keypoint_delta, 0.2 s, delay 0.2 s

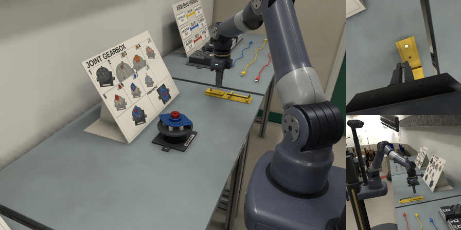R 197 520 1146, 0 100 1, 46 -1 89, 9. Base. Camera 584, 0 51 86, 100 0 0

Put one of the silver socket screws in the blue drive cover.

R463470413515500504483501494 B500500500
